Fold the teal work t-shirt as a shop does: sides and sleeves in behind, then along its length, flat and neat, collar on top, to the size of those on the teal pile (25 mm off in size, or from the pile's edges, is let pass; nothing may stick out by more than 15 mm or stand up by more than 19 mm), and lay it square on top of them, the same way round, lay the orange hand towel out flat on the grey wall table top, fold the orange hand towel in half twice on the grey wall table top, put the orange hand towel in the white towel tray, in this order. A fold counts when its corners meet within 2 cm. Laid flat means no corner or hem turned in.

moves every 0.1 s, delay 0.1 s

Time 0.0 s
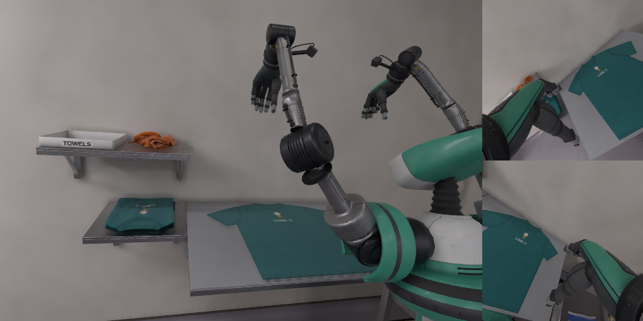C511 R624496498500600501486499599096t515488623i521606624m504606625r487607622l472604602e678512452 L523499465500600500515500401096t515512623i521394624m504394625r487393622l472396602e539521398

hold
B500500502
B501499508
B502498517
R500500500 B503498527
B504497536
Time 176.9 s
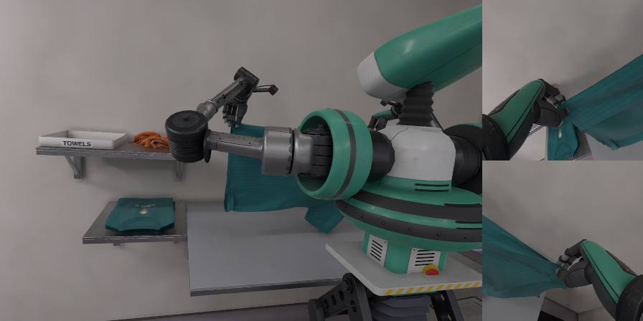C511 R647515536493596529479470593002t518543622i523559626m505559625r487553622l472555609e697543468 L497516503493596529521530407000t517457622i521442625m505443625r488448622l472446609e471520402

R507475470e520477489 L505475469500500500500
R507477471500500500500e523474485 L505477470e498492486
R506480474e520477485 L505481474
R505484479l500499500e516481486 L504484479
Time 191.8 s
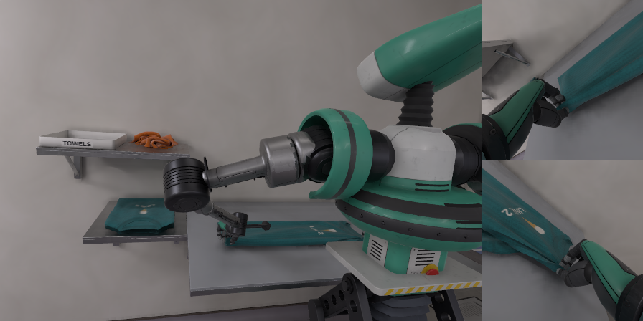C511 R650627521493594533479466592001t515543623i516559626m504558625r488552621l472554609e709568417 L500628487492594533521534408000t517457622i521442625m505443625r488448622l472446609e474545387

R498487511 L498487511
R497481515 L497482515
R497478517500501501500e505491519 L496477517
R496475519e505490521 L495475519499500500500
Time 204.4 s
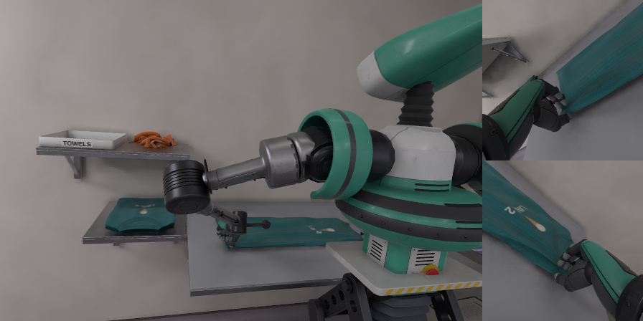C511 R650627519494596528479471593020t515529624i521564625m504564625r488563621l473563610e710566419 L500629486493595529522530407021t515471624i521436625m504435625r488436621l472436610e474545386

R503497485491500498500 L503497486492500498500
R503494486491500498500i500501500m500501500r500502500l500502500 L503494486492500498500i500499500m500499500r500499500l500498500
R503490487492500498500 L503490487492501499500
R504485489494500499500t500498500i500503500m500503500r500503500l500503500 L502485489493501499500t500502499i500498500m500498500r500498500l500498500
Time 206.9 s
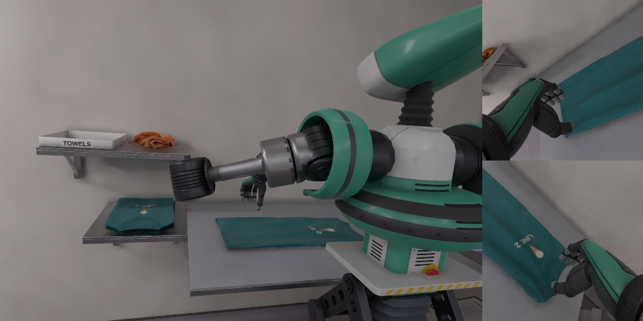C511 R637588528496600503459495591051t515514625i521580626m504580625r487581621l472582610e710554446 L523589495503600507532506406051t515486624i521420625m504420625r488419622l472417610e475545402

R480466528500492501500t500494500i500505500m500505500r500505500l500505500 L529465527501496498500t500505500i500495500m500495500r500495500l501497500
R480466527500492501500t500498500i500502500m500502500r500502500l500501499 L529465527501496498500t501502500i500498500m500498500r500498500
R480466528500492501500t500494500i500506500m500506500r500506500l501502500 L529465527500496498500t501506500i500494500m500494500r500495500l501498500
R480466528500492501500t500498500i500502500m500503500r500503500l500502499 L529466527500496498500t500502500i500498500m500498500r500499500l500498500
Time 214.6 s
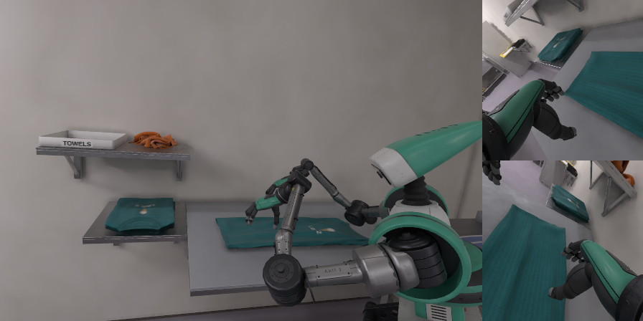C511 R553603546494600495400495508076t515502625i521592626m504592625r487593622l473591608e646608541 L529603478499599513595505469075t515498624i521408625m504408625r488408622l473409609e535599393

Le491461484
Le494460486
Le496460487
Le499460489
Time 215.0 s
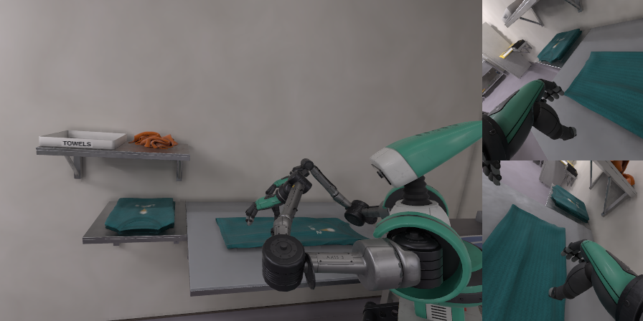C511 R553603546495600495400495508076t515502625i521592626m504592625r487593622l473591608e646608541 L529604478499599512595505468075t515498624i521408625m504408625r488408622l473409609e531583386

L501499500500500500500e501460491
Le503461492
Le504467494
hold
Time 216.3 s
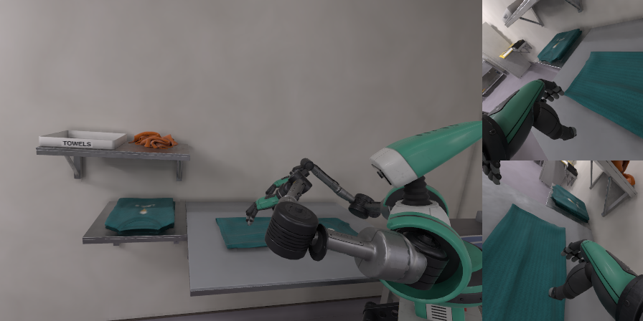C511 R553603546495600496400495508076t515502625i521592626m504592625r487593622l473591608e652600546 L529603478499599513595505468075t515498624i521408625m504408625r488408622l473409609e532563381

Re515471508
R501499501e513472506
Re512473505
Re510474504
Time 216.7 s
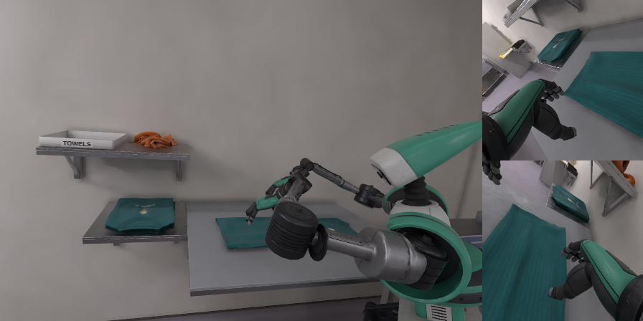C511 R553603546495600495400495508076t515502625i521592626m504592625r487593622l473591608e658588550 L529603478499599513595505468075t515498624i521408625m504408625r488408622l473409609e532563381

Re508476502
Re507477501
Re506476500
R502501500500501500500
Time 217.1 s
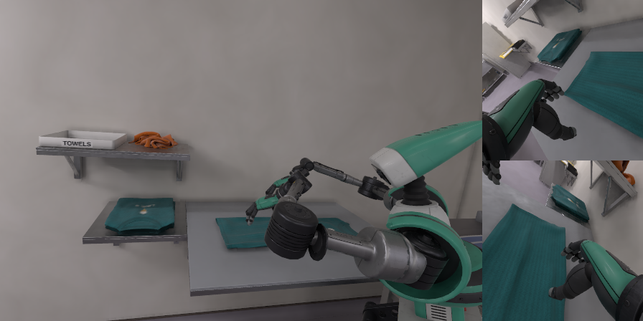C511 R553603546495600495400495508076t515502625i521592626m504592625r487593622l473591608e661578551 L529603478499599513595505468075t515498624i521408625m504408625r488408622l473409609e532562381

hold
hold
hold
R500499500
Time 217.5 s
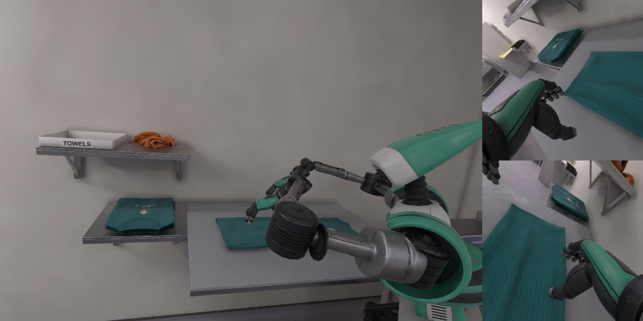C511 R554603546494600495401495509076t515502625i521592626m504592625r487593622l473591608e663574551 L529603478499599513595505468075t515498624i521408625m504408625r488408622l473409609e532562381

hold
R500500500 L502500501
R501501501500499500500 L504501502500499500500
R502503503500498500500 L510504506500497500500
R503505506500497500500 L516506510500494499500
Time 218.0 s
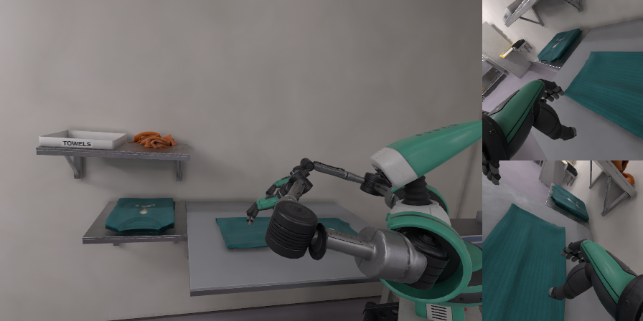C511 R554604546495600495400495508076t515502625i521592626m504592625r487593622l473591608e663575551 L530604479499599513595505469075t515498624i521408625m504408625r488408622l473409609e532562382

R504508508500496499500 L523509515500492499500
R505510509500494499500 L529510519499491499500e505496539
R506511510500494499500 L533512521499489499500e508496545
R506511511500494499500 L534512522500488499500e511499547
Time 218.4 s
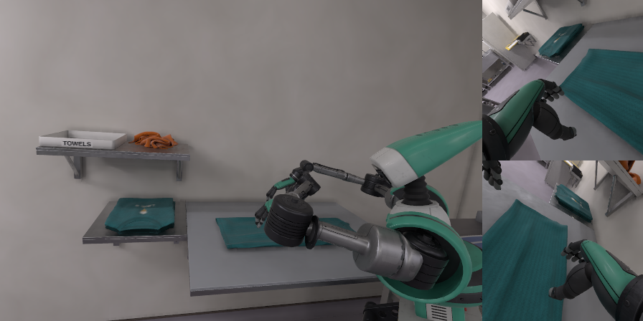C511 R555607549496600495400496501076t515502625i521592626m504592625r487593622l473591608e663576551 L539608485499599512598504480075t515498624i521408625m504408625r488408622l473409609e532562393

R506511511500493499500 L534513522500488499500e513503546
R506511511500493499500 L535513522499489499500e517502546
R506512511500493499500 L535514522499489498500e522495545
R506511511500494499500 L535513522500489498500e525490541
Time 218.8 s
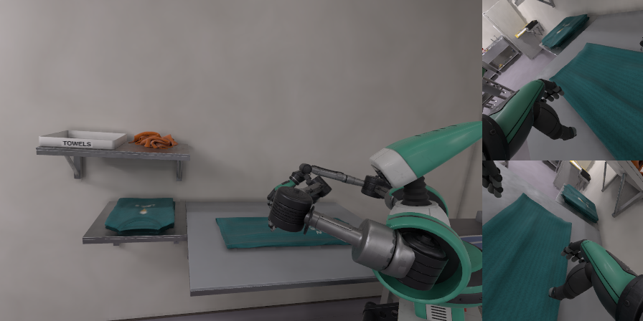C511 R557612554498600495400498492076t515502625i521592626m504592625r487593622l473591608e664578551 L553613495498599511600503497075t515498624i521408625m504408625r488408622l473409609e537562412

R506512511500494499500 L534513521500489499500e529488540
R505511510500494499500 L534512521500489499500e528500538
R505510509500494499500 L530511519500490499500e525511534
R504508508500495499500 L525509516500491499500e521514527
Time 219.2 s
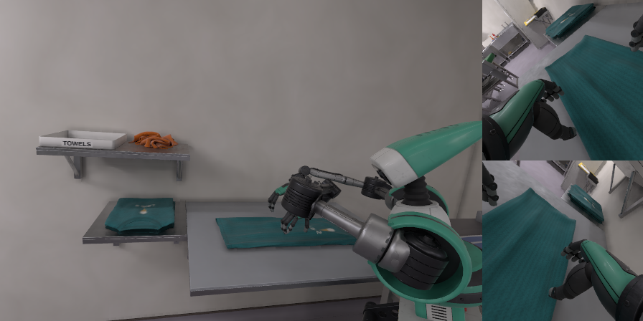C511 R560617559500600495401499483076t515502625i521592626m504592625r487593622l473591608e664579551 L566618504498599510599501513075t515498624i521408625m504408625r488408622l473409609e548559429

R503505506500497499500 L518506511500494499500e517507519
R502503503500498500500 L512504507500496499500e511504511
R501501502 L506502503
hold
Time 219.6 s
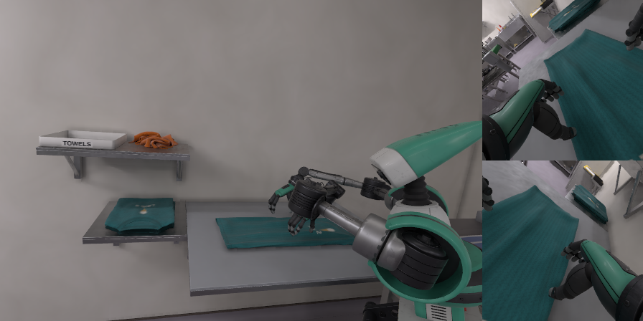C511 R561619561501600495402500479076t515502625i521592626m504592625r487593622l473591608e663580551 L573621508498600510598500521075t515498624i521408625m504408625r488408622l473409609e555563438

R500500500
hold
hold
R501504500t500499500 L500504500i500499500m500499500
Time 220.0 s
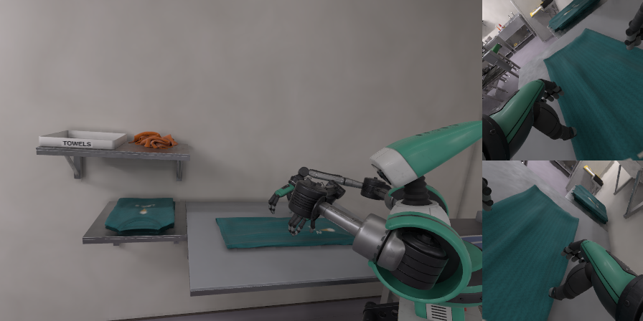C511 R561619561501600495402500479076t515502625i521592626m504592625r487593622l473591608e664580551 L573621508498600510598500521075t515498624i521408625m504408625r488408622l473409609e555563438

R501510500i500501500m500501500r500501500l499504499 L500509500t500501500r500499500l499496499
R501517500 L500515500
R501520500499500499500 L500518500t500501500m500499500e499514502
R501518500 L500517500e498517501
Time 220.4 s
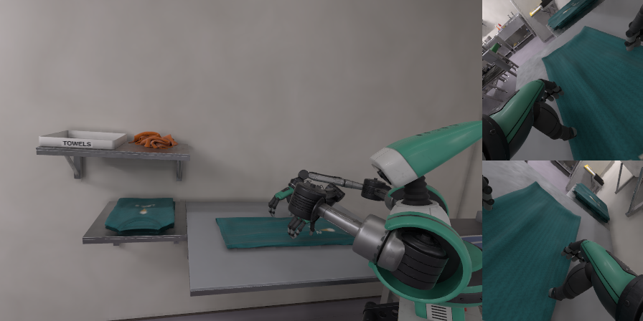C511 R561624561501600495402500479077t515501625i521593626m504593625r487593622l472594607e664581551 L573625509498599510598500521077t515499624i521407625m504407625r488407622l472406608e555565438

R500514500 L499513500l500499500e498516501
R500507500e501499500 L499507499
R501503499
hold
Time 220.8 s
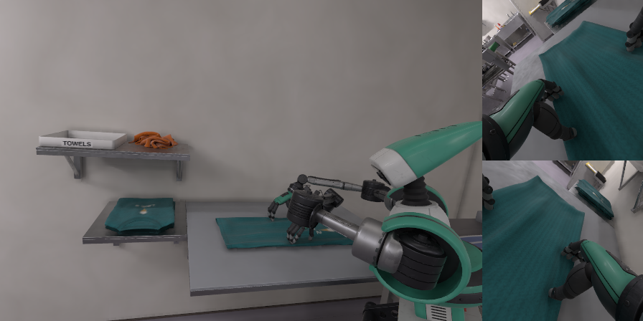C511 R561629561502600494402501479078t515501625i521593626m504593625r487593622l472595607e664583551 L572630508498600510598500521077t515500624i521407625m504407625r488407622l472406607e554571439

hold
hold
R500501500 L500500500
R500502500 L500501500
R500503499 L500503500
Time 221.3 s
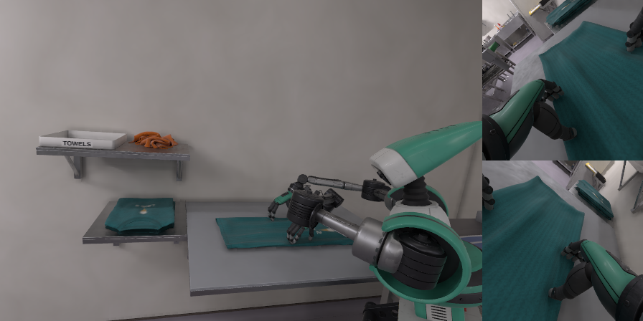C511 R561629561502600494402501479078t515501625i521593626m504593625r487593622l472595607e664582551 L572630508498600510598500521078t515500624i521407625m504407625r488407622l472406608e554571439

R500504499 L500503500
R500504499 L500503500
R501504500 L500503501
R501504500 L500503501
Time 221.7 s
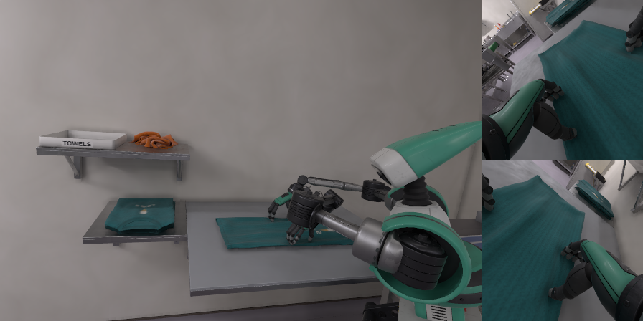C511 R561630561501600494402500479078t515501625i521593626m504593625r487594622l472595607e664583551 L572631508498600510598500521078t515500624i521407625m504407625r488407622l472406608e554571439

Ri499501499 L500503501
L500503500
R500504500m501500500 L500503500
Rt501499500 L500503500
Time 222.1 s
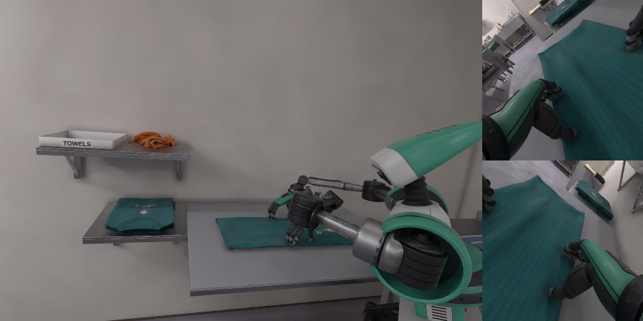C511 R561630561501600494402499479078t515501625i521593625m504593625r487594622l472595607e664583551 L572632509497599510598500521078t515500624i521407625m504407625r488407622l472406608e555572439

hold
Rt500501500i500498501m500499501r500497500l500498501 L500503501t500496500i500502500m500501500r500504500l500503501
R501504499t500508501i500494501m500497501r500493500l500494502 Lt500490501i499505501m500503501r500506500l500505502
Rt501517501i500489501m500494501 Lt501484501i499508501m500505501
R501505500t501524499i500486500m500493500 L500503500t501485500i500508500m500506500r500504500l500502500
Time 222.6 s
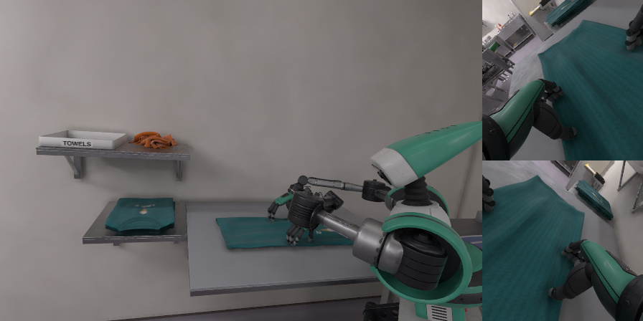C511 R561630561501600494402499479076t515501625i521592626m504593625r487591622l472593608e664583551 L572632509497599510598501521075t515497624i521409625m504407625r488410622l473410609e555572439

Rt502530496i500484499m500490499r500497500l500498500 Lt501480499i500511500m500507500r500503500
Rt501526494i500484498m500489499r500495500l500495500 Lt501479497i500512499m500509500r500505500l500504500
Rt501519494i500484497m500485499r500490500l500490500 Lt500482497i500512499m500510500r500508500l500507500
Rt500504498i500489498m500488500r500486500l500486500 Lt500491498i500510499m500511500r500511500l500511500
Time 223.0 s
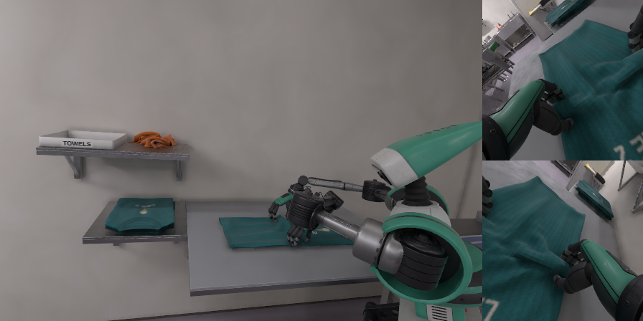C511 R561630561501600494402500479033t517531622i521576625m504583624r487585622l472587609e664583551 L572632509497599510598500521046t516477624i521420626m504414625r488415622l473413609e555572439

Rt499497501i500495500m500493501r500490500l500490500 Lt500499499i500505499m500507500l500507500
Rt499488503i500504501m500501501r500498500l500499500 Lt499508501i500499500m500502501r500502500l500501500
Rt498481504i500511502m500507502r500506500l500506500 Lt499515502i500493500m500497501r500496500l500495500
Rt499480503i500513501m500508502r500508500l500509500 Lt499516502i500492501m500496501r500494500l500494500
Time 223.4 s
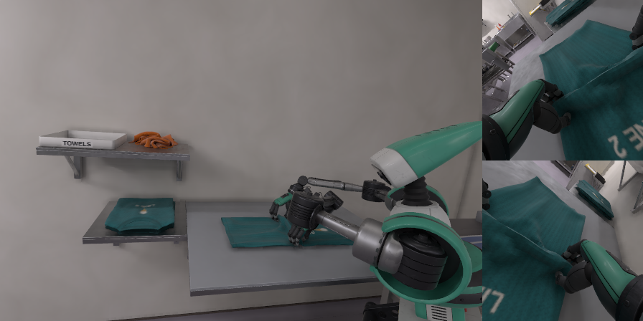C511 R561631561501600494402500479022t516533621i521567624m504572624r487573622l472574609e664583551 L572632509497599510598501521030t516470622i521428625m504423624r488425622l473423609e555572439

R500503500t499483502i501513501m500508502 Lt499515501i500492500m500496501
Rt500487500i501510500m500507501 Lt499511500i500494500
Rt500491500i501507500m500507501 Lt499508500i500496500m500497501
Rt500494500i500505500m500506502 Lt500506501
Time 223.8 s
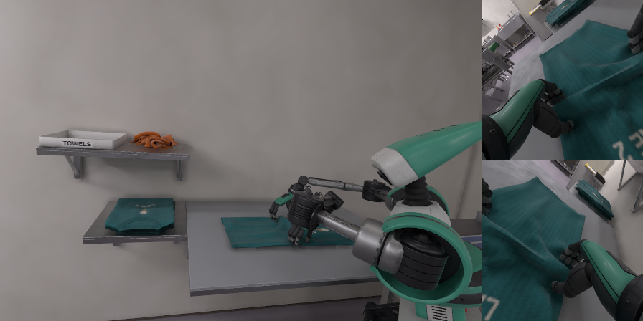C511 R561630561501600494402500479052t515513624i521580625m504578624r487580622l472583609e664583551 L572632509497599510598501521052t515487624i521420625m504421624r488419622l473417609e555572439

Rt500503500i500501500m500502501r500495500l500495500 Lt500498501i500500501m500499501r500505500l500504500
Rt500515499i500493500m500498500 Lt501487499i500506500m500502500r500506500l500506500
R500505500t501528496i499486499m500494499 Lt502475496i500512499m500505500
Rt503536492i499481498m500491499 Lt503465492i500517497m500508499
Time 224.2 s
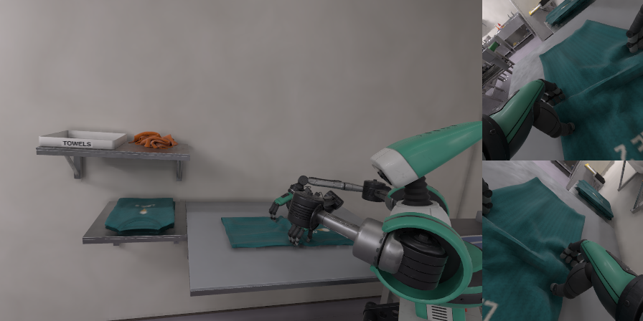C511 R561630561501600494402500479054t515513624i521582625m504580624r487577622l472579609e664583551 L572632509497599510598500521053t515488625i521419626m504421625r488423622l473420610e555572439

Rt503530491i499482497m500490499r500496500l500496500 Lt502470491i499517496m500510498r500504500l500504500
Rt501515495m500491500r500493500l500493500 L501503500t501484495i500512498m500509499r500506500l500507500
R501504501t500503500i500493499m500492500r500491500l500490500 L501503501t500496499m500507500r500508500l500508500
Rt499496503i500497500m500495501r500493500l501492500 Lt499503502i500503500m500504501r500507500l500507500
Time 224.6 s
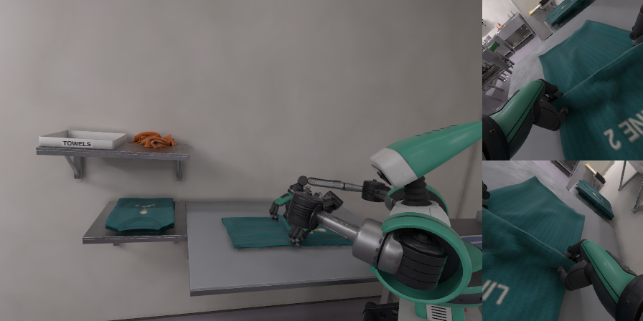C511 R561631561501600494402500479007t517545618i520565623m504570623r487572622l472575609e664583551 L572633509497599510598500521008t517456618i520435623m504431623r488428622l472426609e555572439

Rt499493503i500498500r500494500l501494500 L501503500t499505503i500501500m500503501r500506500l500505500
R501505500t498492503i500500501m500499501r500496500l500496500 Lt499507503i500500501m500502501l500504500
Rl500498500 Lt499506503r500503500
Rt499493503i501502501m500501502r500501500l500501500 Lt499505502i500499501l500502500
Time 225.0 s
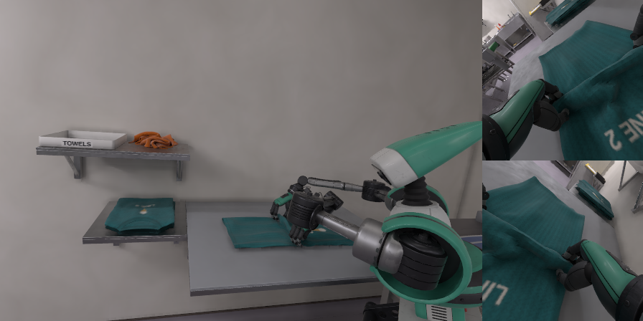C511 R561631561501600494402500479011t516539621i520563624m504565623r487564622l473566609e664583551 L572633509497599510598501521011t517461621i521436624m504434623r488436622l472433610e555572439

Rt499491503i501503501m500502502r500501500l500501500 L501504501t500497500i500503500m500503501r500502500l500502500
Rt500500501i500499500m500501501r500498500l500498500 Lt501490497i500506499m500504500l500502500
Rt501509497i500495499m500499500 Lm500504500r500502500l500502500
Rt501512497i500494499m500498500 Lt500494498m500503500r500502500l500502500
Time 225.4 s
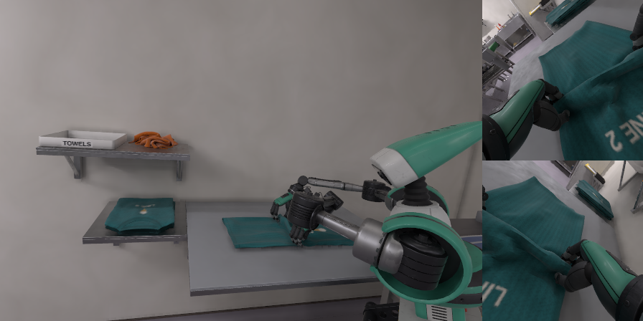C511 R561630561501600494402500479017t516533623i521564625m504565624r487564622l472566609e664583551 L572632509497599510598501521010t516462622i521438624m504436624r488438622l472436610e555572439

R501505501t502518493i500490497m500495499r500498500 L500503500t501487495i499508497m500505499l500502500
Rt502520491i499489496m500495499l500499500 Lt501484494i499509497m500506499
Rt502522490i499487496m500494499r500498500l500498500 L501504500t502479491i499512496m500507499r500501500
Rt502522490i499487496m500494499 Lt503478489i500513495m500507498r500501500l500501500
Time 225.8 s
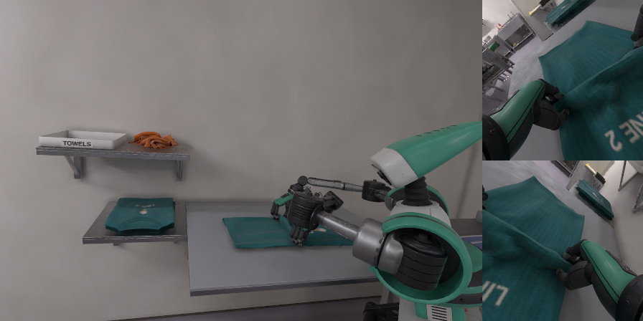C511 R561631561501600494402500479006t517541621i521560624m504563623r487561622l472563609e664583551 L572633509497599510598501521006t516460622i520440624m504438624r488440622l472438610e555572439

Ri500486495r500498500 Lt503477489i500514495m500508498r500502500l500502500
Rt503523489i500485495m500493499r500497500l500498500
Ri500484494m500493498l500498500 Li499515495m500508498r500502500
Rm500492498l500498500 Lt503477489m500508498l500501500
Rt502524488r500497500l500498500 Ll500501500
Ri499484494 Lt503476488i500516494m501509497r500501500l500502500
L500504500r500502500
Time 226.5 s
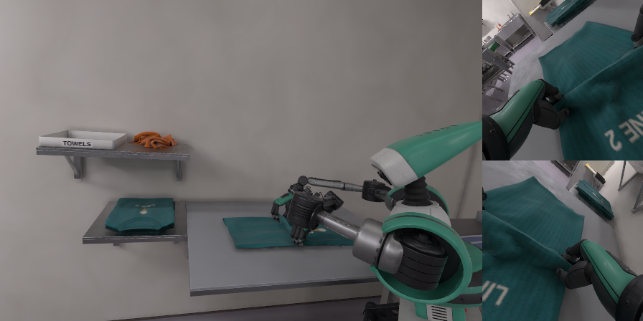C511 R561631561501600494402500479004t517542622i522560625m504561624r487558622l472559609e664583551 L572632509497599510598501521004t516459622i521440624m504440624r488443622l472441609e555572439

Lt503475488
Ri498483494
hold
hold
R501506501t503525487m501492497l500499500 Lm500509497
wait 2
R500504501r500498499 L500502501i498517494l500501500
R500501501500501498500 L500499501499500498500e498506498
R500496501500501497500t503526487 L500494501499500496500
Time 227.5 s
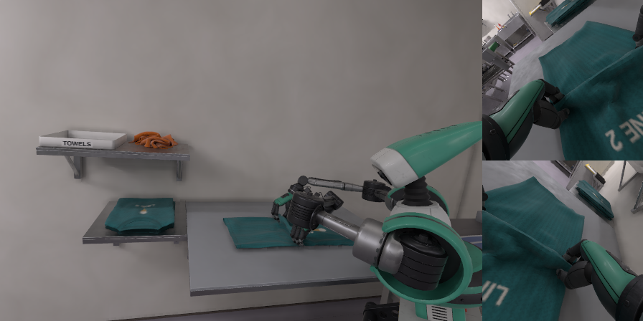C511 R561630561501600494402500479004t516541622i520560625m505560624r487558622l472558609e664583551 L572632508497599510598501521004t517459622i522440625m505440624r488444622l472443609e555572439

R500490501500500495500i500483493 L499488500500500495500t503474487m500509496r500501499
R499481501501499494500 L499481499501500495500i500518493m500509497r500502499
R498475501501499494500i500482493 L499477498502501494500l500501500
R498473500501500494500 L499474499502501494500r500501500e493485492
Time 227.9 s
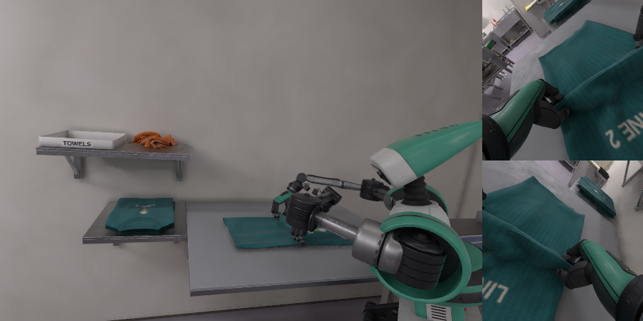C511 R561627561507600494402505479004t516541622i520560625m505560624r487557622l472558609e662581551 L572628509503599510598495521003t516459622i521440625m504442624r488445621l472443609e553573437

R498473500501500494500 L498473499501500494500t502473486m500509496r500501500e495477492
R498473500502500494500 L499473500500500494500e498473493
R498472500502499494500 L499473500501501494500e498473491
R499473499501499494500 L499473500501501494500r500501500e499475491
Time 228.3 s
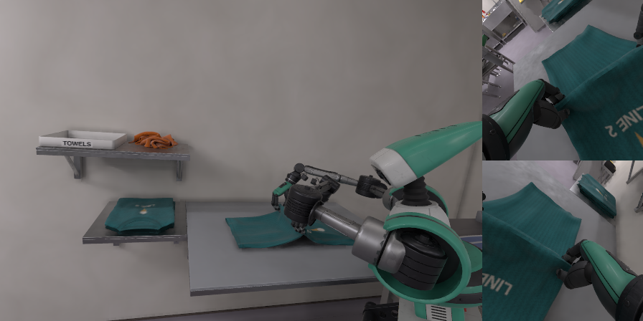C511 R561616561515599496403513479004t516541622i519560625m505560624r487557622l472558609e656577551 L572617508511599512597487520003t517460622i522441625m504442625r488446622l472444609e551565434

R499472499501499494500 L499473499501501494500e498481491
R499473500501500495500r501498500 L498473499501500495500e500483494
R498473500501500495500 L498474499501500495500t502472486e501480493
R498473500501500495500 L499473500501501495500l500501500e501481493
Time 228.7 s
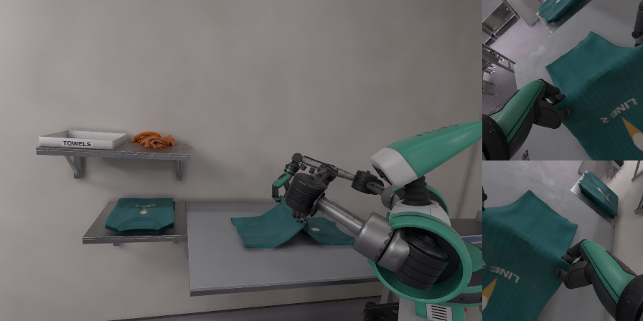C511 R561605561522597498405521478004t516541622i519559625m505560624r487557622l472558609e651572550 L572606508519597514596479519003t517460623i522441625m504442625r487446622l472444609e550556431

R499472499501500495500 L499472500501501495500i498518493e503481493
R499474499501500495500 L499474499500501496500m501509496r500501500e504482494
R499474499501499496500 L499475499500500496500e504484494
R499479500501499496500 L499479500500500496500
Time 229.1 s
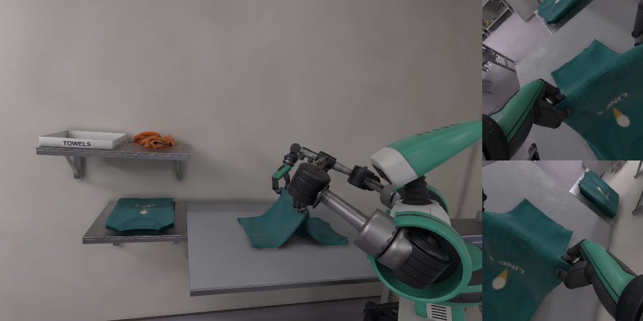C511 R561594561529596499406528479004t516541622i519559625m505559624r488556622l472558609e645566548 L572595508525596514594472517003t517460623i522441625m504442625r487446622l472445609e552548428

R499481501l500499500 L499481501501500497500
R499486500 L500486500
R500492499500500499500t503527486 L500492499e502492496
R500496499 L500496499
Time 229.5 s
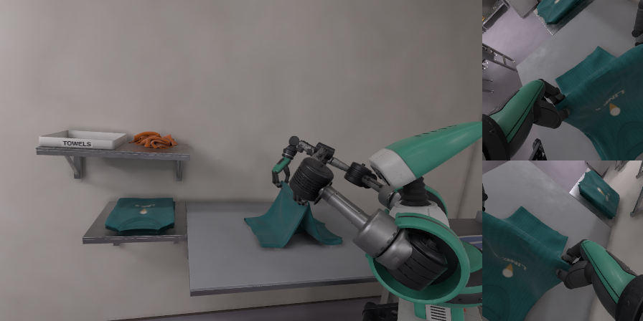C511 R560587561532595500408531478004t516541622i519559625m505559624r488556622l472557609e640563546 L572588509529594515593468517003t517460623i522441625m504442625r487447622l472445609e553545427

R500498500
L500500500
hold
hold
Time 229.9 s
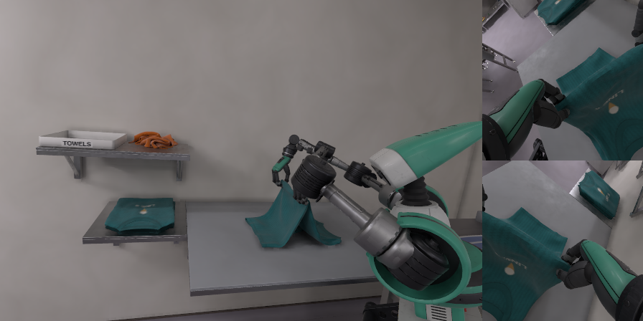C511 R560586561533595500408532478004t516541622i519559625m505559624r488556622l472557609e640563545 L572587508529594515593468517003t517460623i522441625m504442625r487447622l472445609e553543426

hold
hold
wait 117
R501497500501501500500 L500498500500501500500
R501494500 L499496500
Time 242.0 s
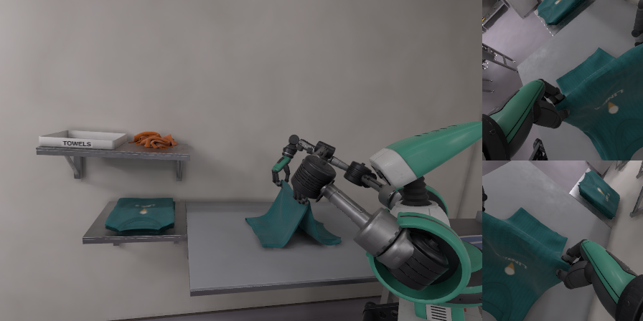C511 R560586561533595500408532478004t516541623i519559625m505559624r488556622l472557609e640563545 L572587508529594515593468517003t517460623i522441625m504442625r487447622l472445609e553543426

R502490500501502500500 L498491499500502500500
R503486500500502500500 L498487498500503500500
R504482500500503501500 L497482498500504501500
R504479500500505501500 L496479499500504501500e506486495
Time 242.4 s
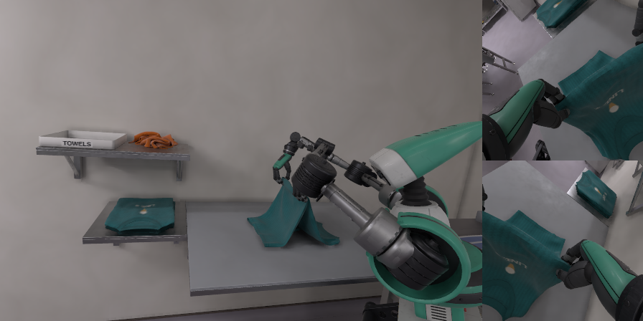C511 R561581562532595500407532481004t516541623i519559625m505559624r488556622l472557609e640561545 L571583508529595514594469514003t517460623i522441625m504442625r487447622l472445609e553542426

R505477500500506501500 L496477499500505502500e509481494
R505477500500505502500 L496477499500505502500e508484495
R505477500500505503500 L495478499500505502500e506489497
R505478500500506503500 L495479499500505503500
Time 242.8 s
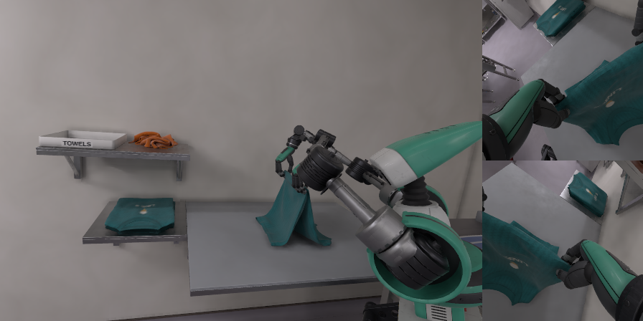C511 R563573562529596498405529488004t516541622i519559625m505559624r488556622l472557609e641558545 L569574508528595512595471508003t517460623i522441625m504442625r487447622l472445609e556537424

R506479500500506503500 L495480499500505503500
R506480499500506503500 L495480499500506504500
R506480499500506503500 L495480499500506504500
R506481499500506503500e509491499 L495481499500506504500
